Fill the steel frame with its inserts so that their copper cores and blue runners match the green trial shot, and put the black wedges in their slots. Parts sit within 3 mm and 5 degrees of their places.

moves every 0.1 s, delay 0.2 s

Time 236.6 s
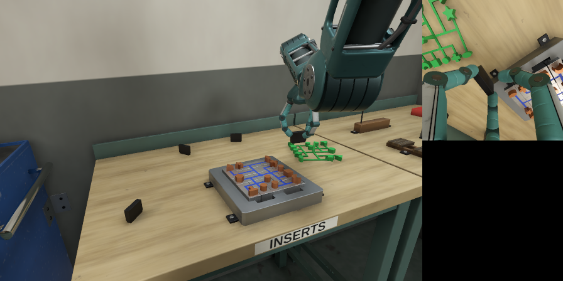C521 R569560412500600500425500434042t500466652i516509648m470517652e550513336

Rm515494495 B472500500
Rm515494495 B482500500
Rm515494495 B492500500
Rm515494495
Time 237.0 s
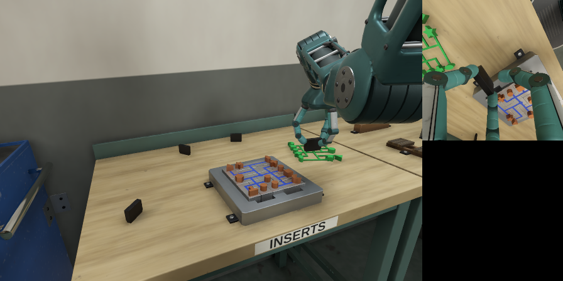C521 R573560399500600500425500434042t500466652i516509648m470517652e554513323

Rm515494495
Rm515494495
Rm515494495
Rm515494495
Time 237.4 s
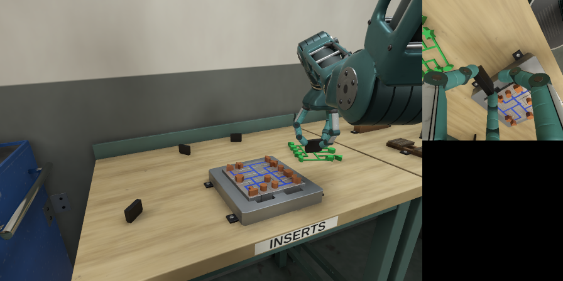C521 R573561400500600499425500434042t500466652i516509648m470517652e554513323

Rm515494495
Rm515494495
Rm515494495
Rm515494495
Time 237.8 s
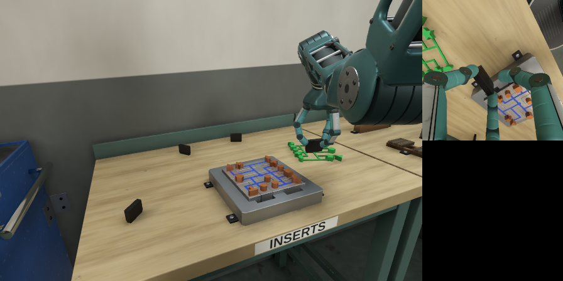C521 R573561399500600500425500434042t500466652i516509648m470517652e554513323

Rm515494495
R497499495m515494495
R493499488500499500500m515494495
R484499478500497500500m516494495
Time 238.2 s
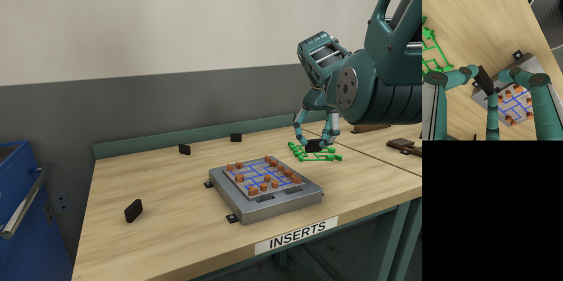C521 R572561399500600500425500434042t500466652i516509648m470517652e554513322

R476500468500495500500m516494495
R471500459500494500500t500512496m516495495
R468500454500493500500m516495495
R470503457500493500500m516495495
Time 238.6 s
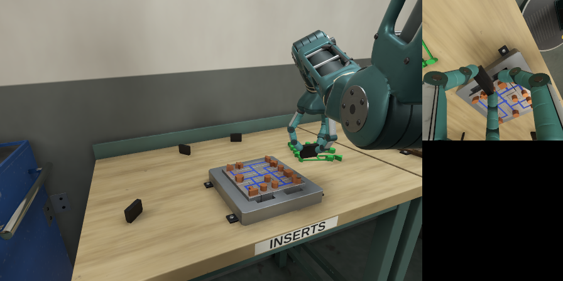C521 R563561386500600500429500429042t500466652i516509648m470517652e550519309

R474507462500493500500m516495495
R482511475m516495495
R491514489499498501500m516495495
R497510497m516495495
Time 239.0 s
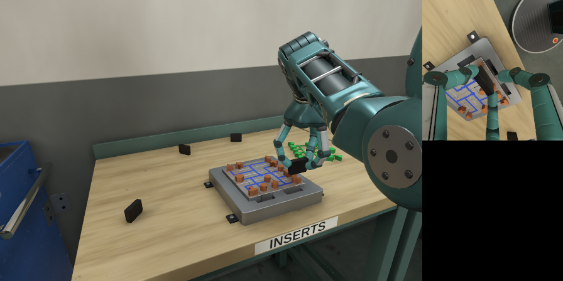C521 R551564370501600501436501423042t500466652i516509648m470517652e549522293

Rm516495495
Rm516495495
Rm516495495
Rm516495495
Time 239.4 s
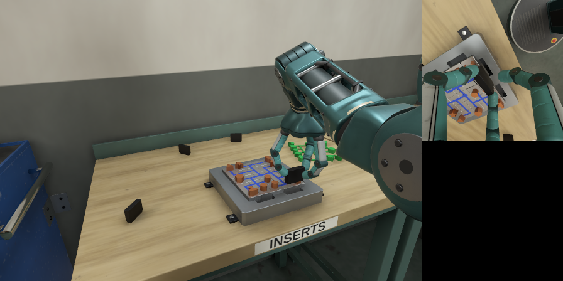C521 R550566370500600500437500422042t500466652i516509648m470517652e549523292

Rm516495495
R501502500m516495495
R501506500m516495495
R501509500m516495495
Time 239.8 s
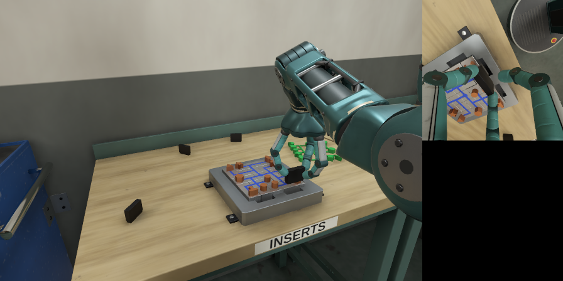C521 R550567370500600500437500422042t500466652i516509648m470517652e549523292

R501509500m516496495
R500508500m516496495
R500506501m516496495
R500506501m516496495
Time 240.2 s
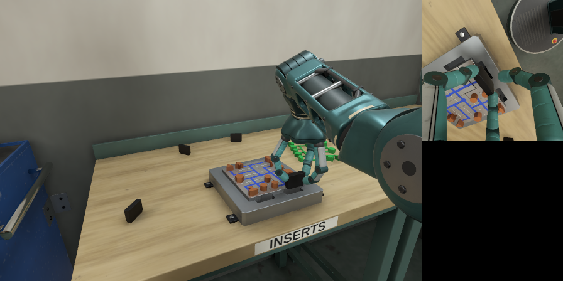C521 R551571370500600500437499423042t500466652i516509648m470517652e549523292

R500506500501500500500m516496495
R500505500m516496495
R500506500m516496495
R500506500m516496495
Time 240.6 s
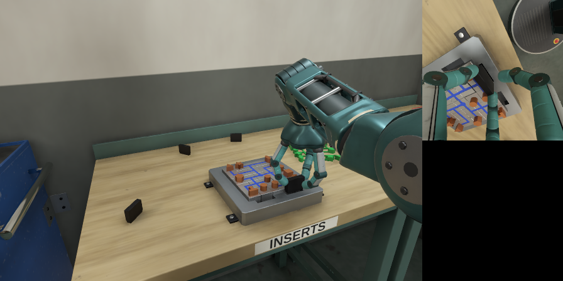C521 R551573370500600500437500422042t500466652i516509648m470517652e549523291

R500506500m516496495
R499506500m516496495
R500504500m517496495
R500502500m517496495
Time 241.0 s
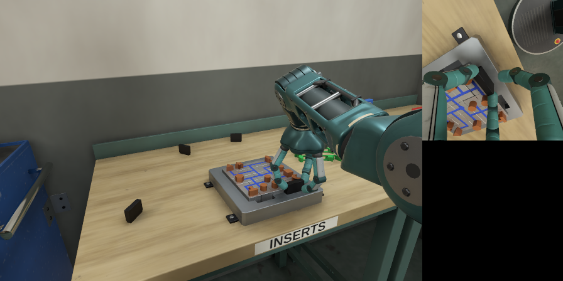C521 R551576370500600500437500423042t500466652i516509648m470517652e549523291

Rm517496495
Rm517496495
Rm517497495
Rm517497495
Rt500507498m510498498
Rt500501500m502500500
Rt500499500i501500500m499500500
Rt500499500i502501500m499501500
Rt500498500m499501500
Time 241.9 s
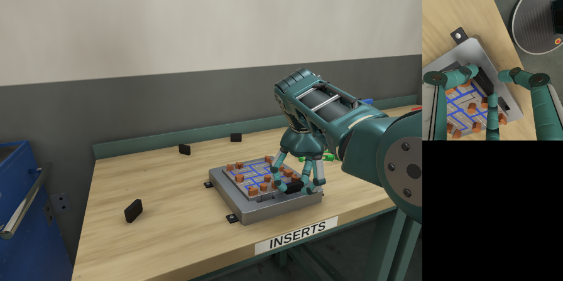C521 R551577370500600500437500423044t500464652i517510648m469518652e549523291

Rt500498500i503502501m498501500
Rt500494500i510506502m496503500
Rt500494500i513508503m495503500
Rt500493500i513507503m495503500
Rt500494500m496503500
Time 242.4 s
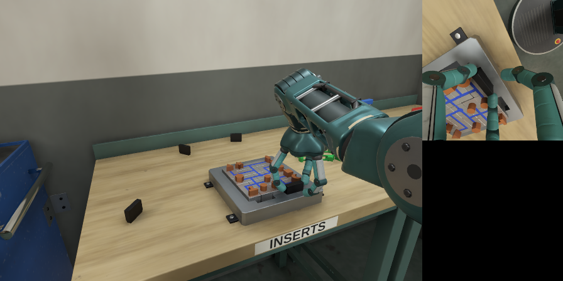C521 R551577369500600500437500423055t500462652i525514650m466520652e549523291

Ri505503502
Rt500495501
hold
Rt500495501
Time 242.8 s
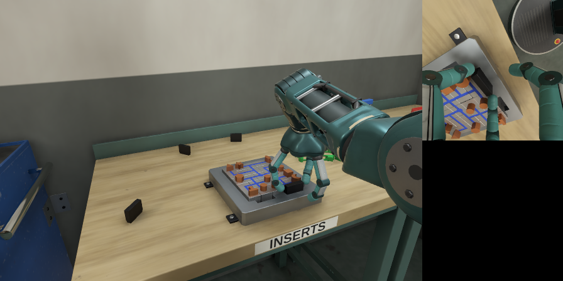C521 R551577369500600500437500423065t500459652i534520653m463521652e549523291

hold
R500497502t500495501
R500487502500499500500
R497481501t500501500m501499500
R489485500500497500500t500505500m503498500
R477493498500492500500
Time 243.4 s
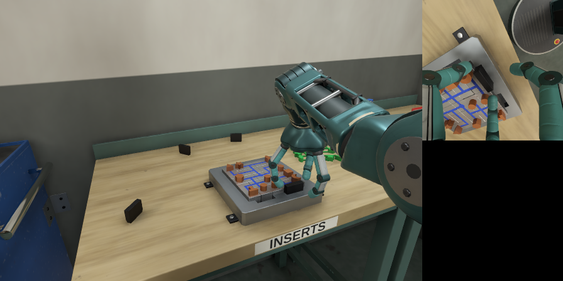C521 R550572370500600500437500422069t500455653i534520653m462522652e549523291

R459497496500486500500t500503499i496498499m503498499
R444499495500482500500t500510498i486492496m513492497
R436500496500480500500t500501500i499499500m501500500
R433501496499480500500t500500501i504502501m499500501
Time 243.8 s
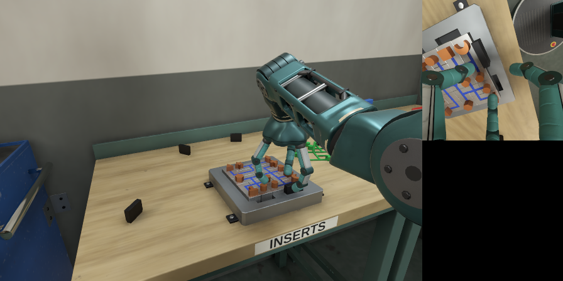C521 R534570369500600501453501412057t500461652i530517652m467519651e547523292

R433501495499480500500
R433500495500481501500t500499500
R433500495500482501500
R433500495500483501500
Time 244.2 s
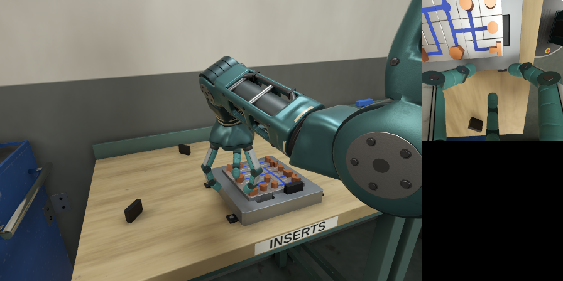C521 R505570368501600500481500402060t500462653i533519652m467519652e539521297

R434500495500485501500
R434500496500486501500
R437500496500487501500
R446500496500490501500
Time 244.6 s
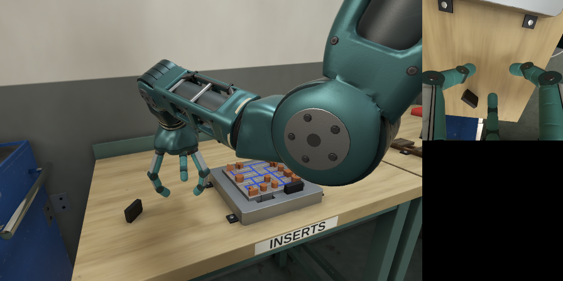C521 R475570366501600500505500400061t500461652i533519653m467519652e525516305

R462500497500493501500
R478501498500496501500
R491501499
hold
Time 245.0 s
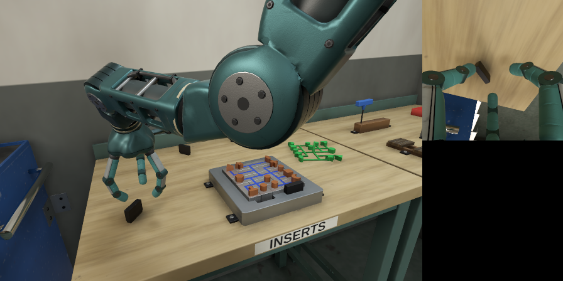C521 R457571365501600500517500401061t500461652i533519653m467519652e514510309

hold
hold
hold
R500508501
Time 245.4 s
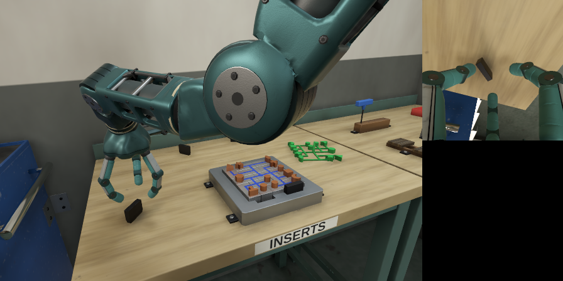C521 R457571365500600500517500401061t500461652i533519653m467519652e513510309

R500516501
R500519500
R500518500499501500500
R500515500
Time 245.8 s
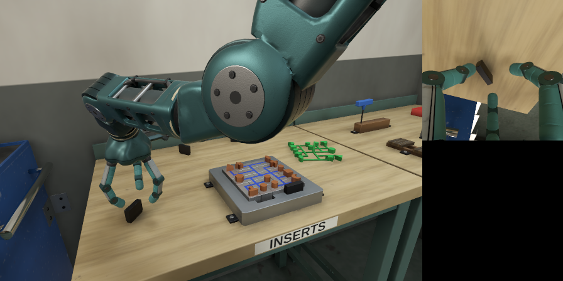C521 R457576365500600500517500401061t500461652i533519653m467519652e513509310

R500511501
R500507500
R500505500
hold
